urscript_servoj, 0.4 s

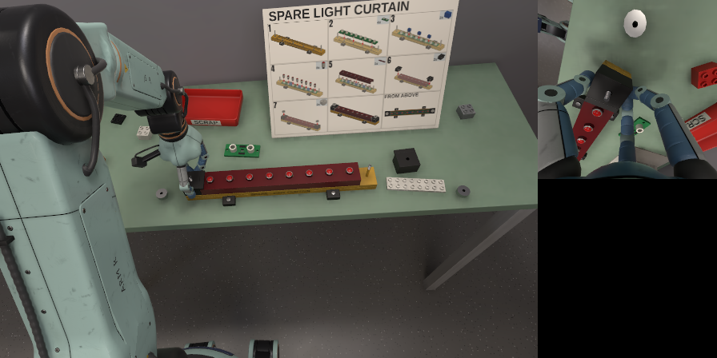R joints -2 20 113 -1 38 2, 425 16 44, 0 0 -100, 100 0 0, 32, tips 0 -57 147, 6 4 147, -6 4 148. Torso joints 253. Base. Camera -29 -196 722, 53 5 -85, -3 -100 -7
servoj([-0.0379, 0.3493, 1.9772, -0.0120, 0.6570, 0.0422])
rq_move(198)
set_thumb([0.000, -0.057, 0.147])
set_index([0.006, 0.004, 0.147])
set_middle([-0.006, 0.004, 0.148])
set_torso([0.253])
set_base([0.000, 0.000, 0.0000])

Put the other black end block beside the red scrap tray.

servoj([-0.0380, 0.3284, 1.9732, -0.0116, 0.6820, 0.0418])
rq_move(200)
set_thumb([0.000, -0.039, 0.146])
set_index([-0.014, -0.008, 0.133])
set_middle([0.013, -0.008, 0.133])
